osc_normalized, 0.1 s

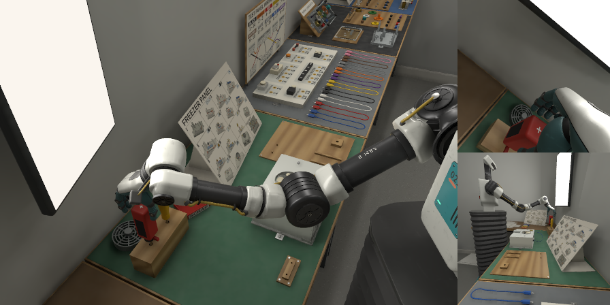R 677 -223 215, 0 0 -100, 89 -45 0, 64, tips 15 7 125, 21 86 126, 4 86 125, -12 87 122, -28 89 109. Base. Camera 466 416 927, -2 -76 -64, -100 5 -3

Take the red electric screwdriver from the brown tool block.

[0.002, 0.001, -0.056, 0.002, -0.004, -0.004, -0.34, 0.000, 0.000, 0.000, 0.000, 0.000, 0.000, 0.000, 0.000, 0.000, 0.000, 0.000, 0.000, 0.000, 0.000, 0.000, 0.000, 0.000, 0.000]
